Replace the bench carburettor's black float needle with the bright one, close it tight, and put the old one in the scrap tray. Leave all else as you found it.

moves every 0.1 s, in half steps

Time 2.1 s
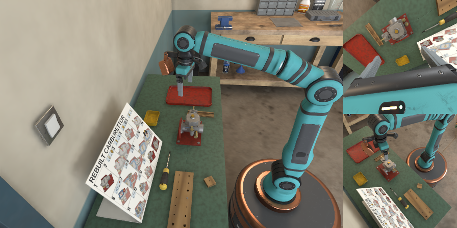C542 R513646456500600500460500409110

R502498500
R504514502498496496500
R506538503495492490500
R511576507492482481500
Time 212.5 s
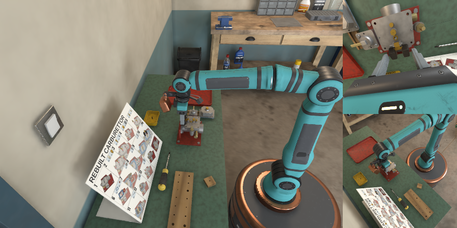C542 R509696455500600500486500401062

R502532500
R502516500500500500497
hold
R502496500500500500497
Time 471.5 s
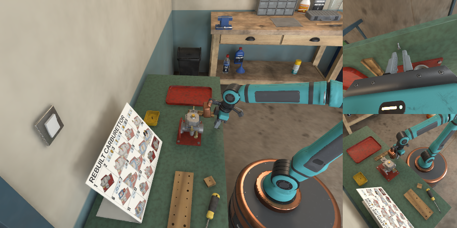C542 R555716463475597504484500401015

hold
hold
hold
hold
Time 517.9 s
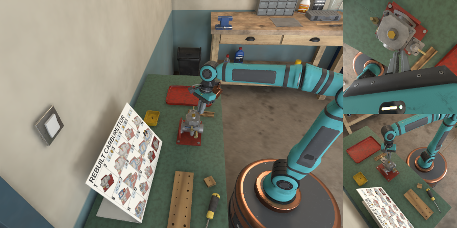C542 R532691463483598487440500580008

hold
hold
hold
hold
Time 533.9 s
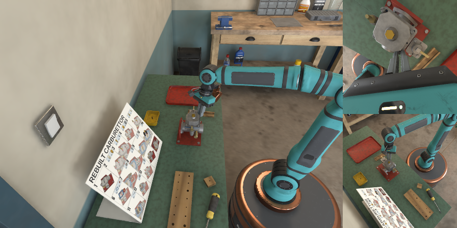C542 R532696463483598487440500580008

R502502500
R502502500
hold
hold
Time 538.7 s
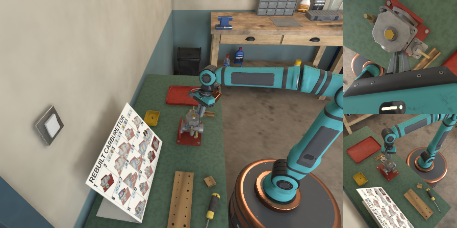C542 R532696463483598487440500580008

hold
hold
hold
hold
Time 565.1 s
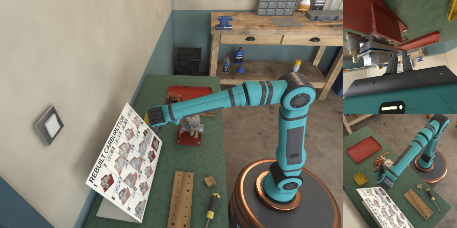C542 R505694460542562566416500554014

hold
hold
hold
hold
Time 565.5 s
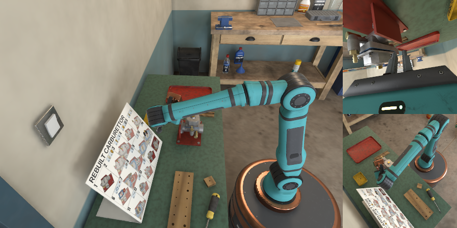C542 R505694460542562566416500554014

hold
hold
hold
hold
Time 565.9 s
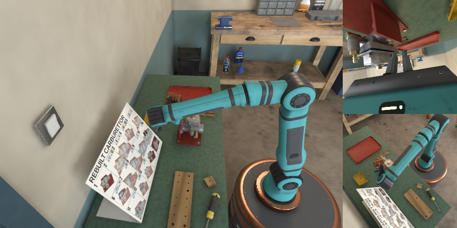C542 R505694460542562566416500554014

hold
hold
hold
hold
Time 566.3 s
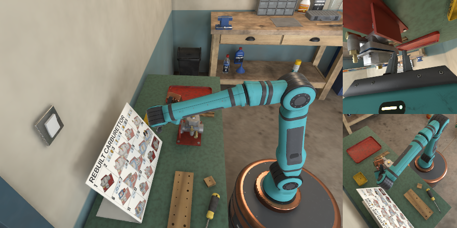C542 R505694460542562566416500554014

hold
hold
hold
hold
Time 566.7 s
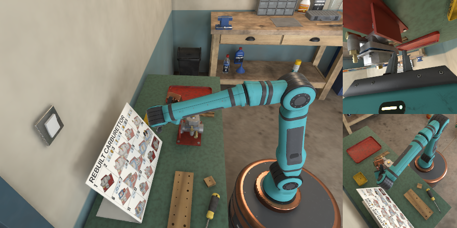C542 R505694460542562566416500554014

hold
hold
hold
hold
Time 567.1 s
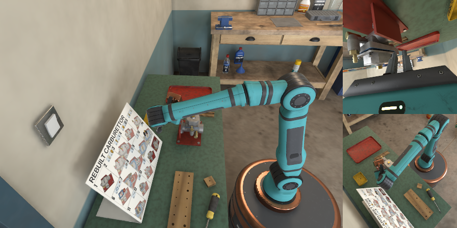C542 R505694460542562566416500554014

hold
hold
hold
hold
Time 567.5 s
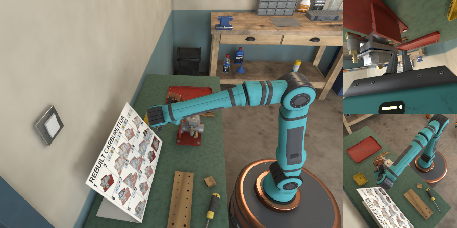C542 R505694460542562566416500554014

hold
hold
hold
hold
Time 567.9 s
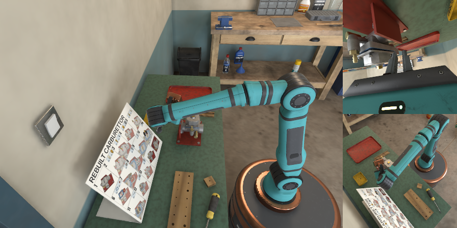C542 R505694460542562566416500554014

hold
hold
hold
hold
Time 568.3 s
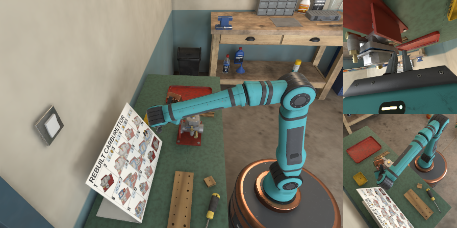C542 R505694460542562566416500554014

hold
hold
hold
hold
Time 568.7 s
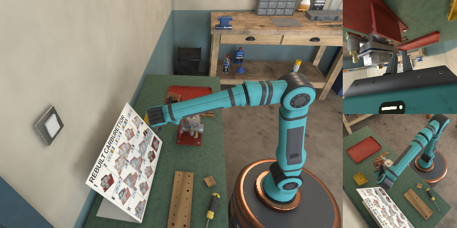C542 R505694460542562566416500554014

hold
hold
hold
hold
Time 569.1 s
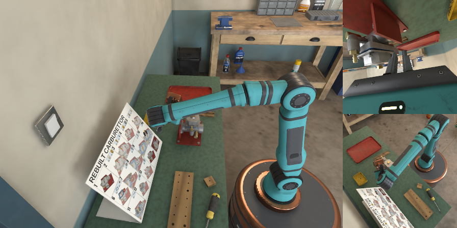C542 R505694460542562566416500554014

hold
hold
hold
hold
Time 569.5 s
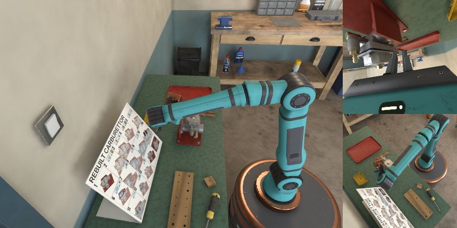C542 R505694460542562566416500554014

hold
hold
hold
hold
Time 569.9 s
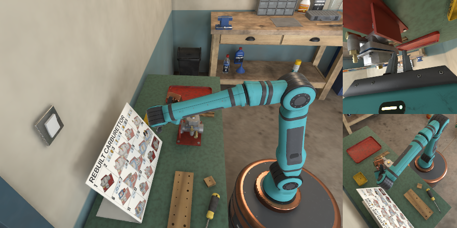C542 R505694460542562566416500554014

hold
hold
hold
R504472502498498500500
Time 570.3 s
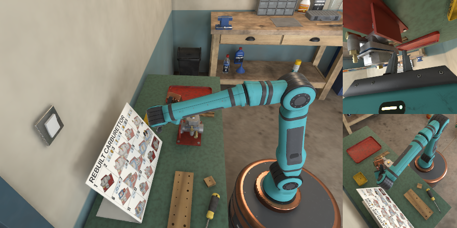C542 R505694460542562566416500554014

R504448502494492503500
R510436503477466511500
R514444502458436519500
R520458502440412521500
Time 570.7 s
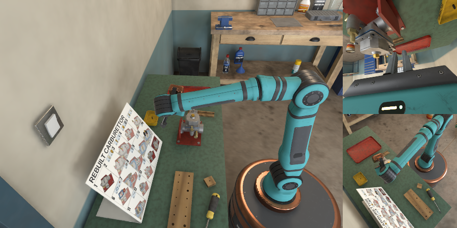C542 R506685460529571565408502540014

R522468500431402515500
R518476500430402505500
R518480502431404497500
R517482504445402490500
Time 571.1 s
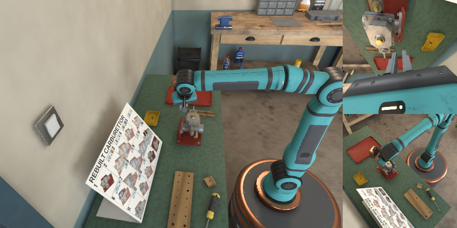C542 R510680460494595531403502475014

R519488504458396486500
R517490504473390489500
R517496504485384490500
R515498506491380493503
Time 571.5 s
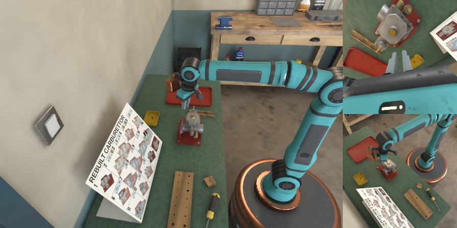C542 R513679461488599509440500420014

R513502507497378494500
R511502509497376494500
R509502509499374494500
R509502511499374494500
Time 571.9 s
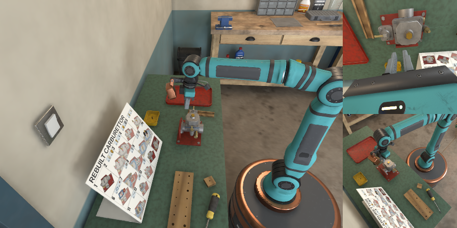C542 R514680463489599499510500401017

R509502509501372494500
R509502509503370494500
R505502508505368493500
R505502508506364495500
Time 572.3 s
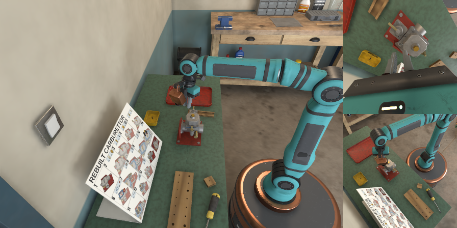C542 R515681464496600495578500437017

R503502506506362497500
R505500506506362497500
R502500504508366499500
R502502502508372499500
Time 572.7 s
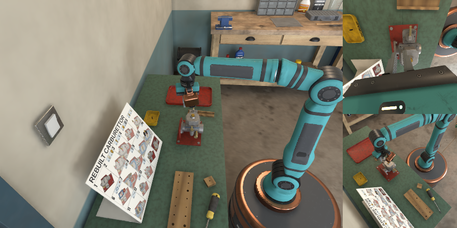C542 R515681465500600498599500514017

R502516498506394501500
R504534498504422502500
R504548496502452502500
R504550496500470500500
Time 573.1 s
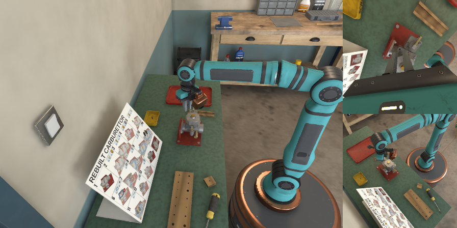C542 R516688465500600500582500557017

R504536496
hold
hold
R502496500500500500500
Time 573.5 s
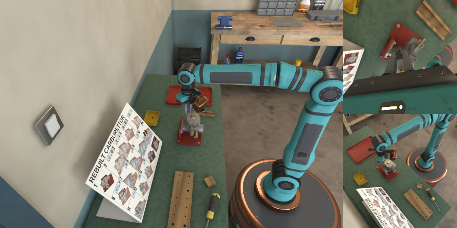C542 R516691465500600500580500560017

hold
hold
R502498500
hold
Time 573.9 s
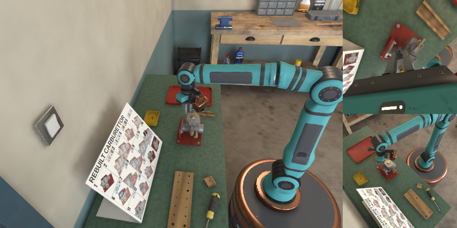C542 R516691465500600500580500560017

hold
R502498498
hold
hold
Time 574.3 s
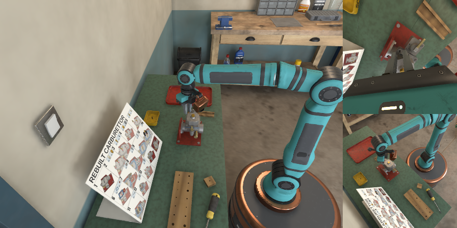C542 R516691464500600500580500560017

hold
hold
hold
hold
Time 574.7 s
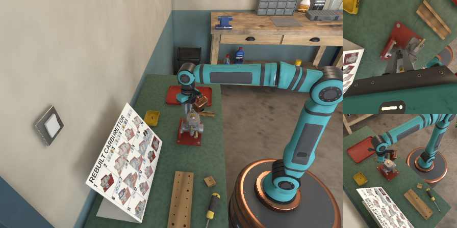C542 R516691464500600500580500560017

hold
hold
hold
hold
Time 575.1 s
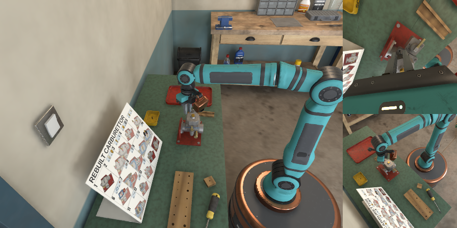C542 R516691464500600500580500560017

hold
hold
hold
hold
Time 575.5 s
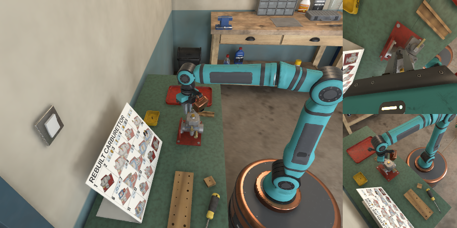C542 R516691464500600500580500560017

hold
hold
hold
hold
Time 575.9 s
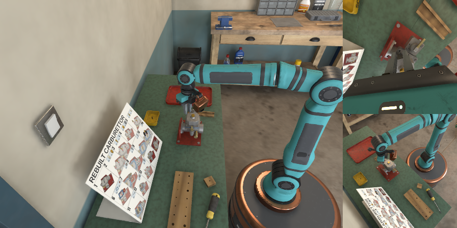C542 R516691464500600500580500560017

hold
hold
hold
hold
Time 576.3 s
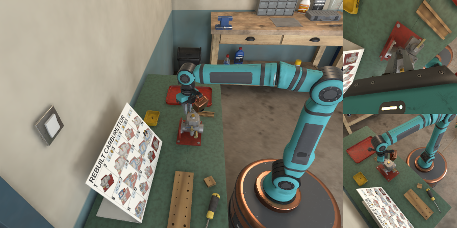C542 R516691464500600500580500560017

hold
hold
hold
hold
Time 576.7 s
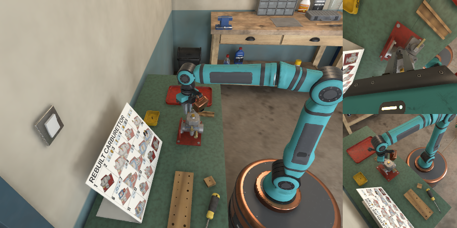C542 R516691464500600500580500560017

hold
hold
hold
hold
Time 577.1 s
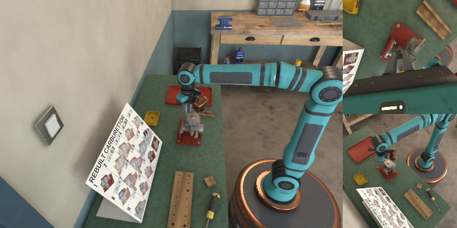C542 R516691464500600500580500560017

hold
hold
hold
hold
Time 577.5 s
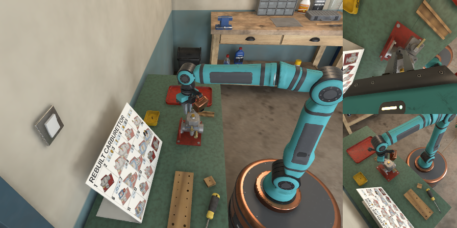C542 R516691464500600500580500560017

hold
hold
hold
hold
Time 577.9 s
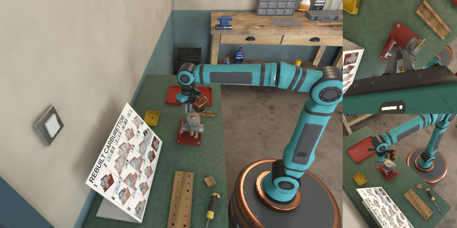C542 R516691464500600500580500560017

hold
hold
hold
hold
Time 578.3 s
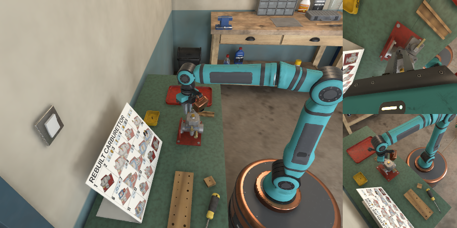C542 R516691464500600500580500560017

hold
hold
hold
hold
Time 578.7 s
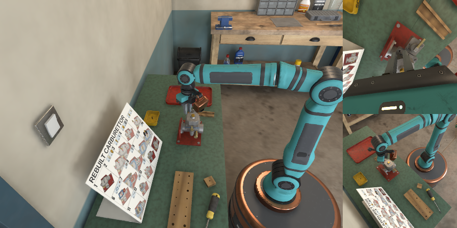C542 R516691464500600500580500560017

hold
hold
hold
hold
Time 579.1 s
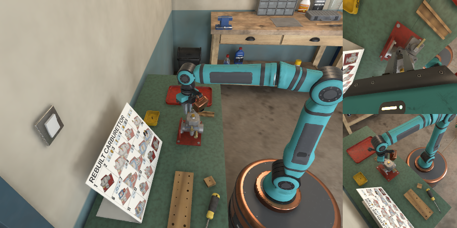C542 R516691464500600500580500560017

hold
hold
hold
hold
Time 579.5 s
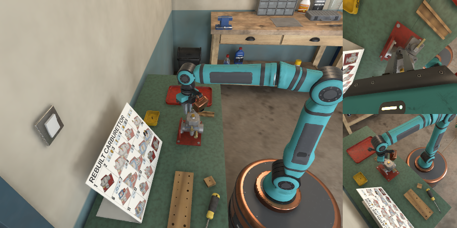C542 R516691464500600500580500560017

hold
hold
hold
hold
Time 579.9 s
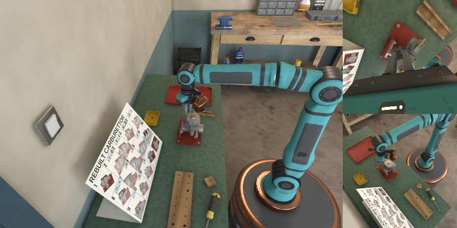C542 R516691464500600500580500560017

hold
hold
hold
hold
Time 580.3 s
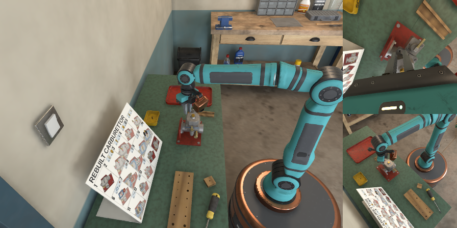C542 R516691464500600500580500560017

hold
hold
hold
hold
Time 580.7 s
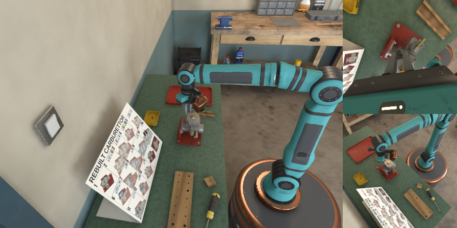C542 R516691464500600500580500560017

hold
hold
hold
hold
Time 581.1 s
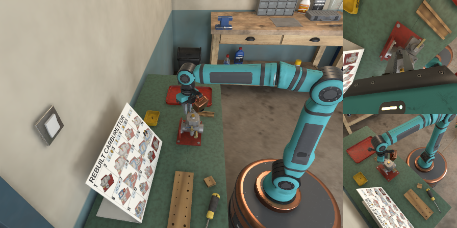C542 R516691464500600500580500560017

hold
hold
hold
hold
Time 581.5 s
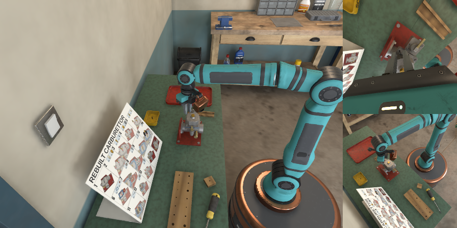C542 R516691464500600500580500560017

hold
hold
hold
hold
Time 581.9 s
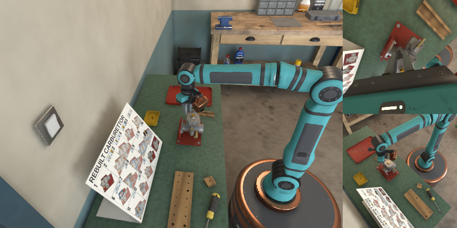C542 R516691464500600500580500560017

hold
hold
hold
hold
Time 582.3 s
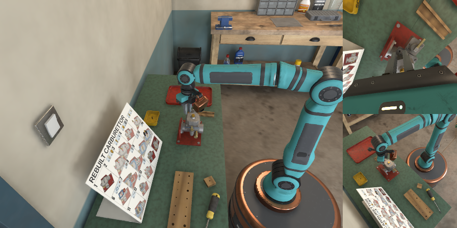C542 R516691464500600500580500560017

hold
hold
R502502502
R504508502
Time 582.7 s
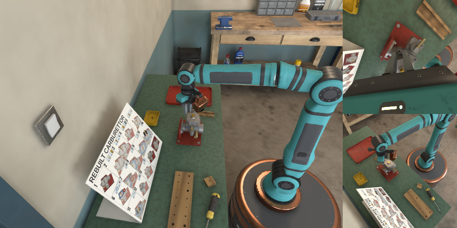C542 R516691465500600500580500560017

R504512502
R504510502
R502508500
R502506500
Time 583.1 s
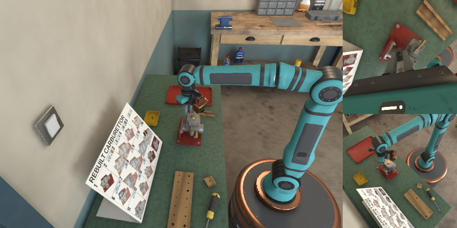C542 R516694465500600500580500560017

R502504500
R502502500
hold
R502498500500500500497
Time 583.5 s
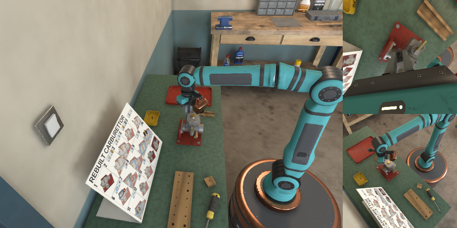C542 R516694465500600500580500560017

R502498500500500500496
hold
R502498500500500502497
hold
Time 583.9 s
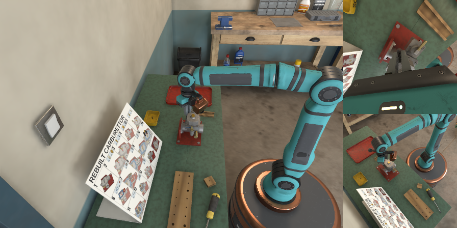C542 R516694465500600500580500560010

R502498500500500500497
hold
R502498500
hold
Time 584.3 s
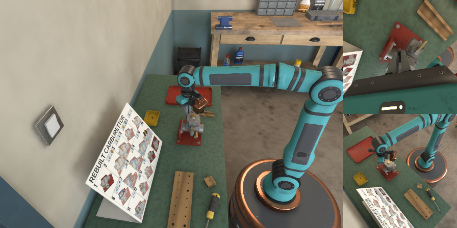C542 R516695465500600500580500560008

hold
hold
hold
hold
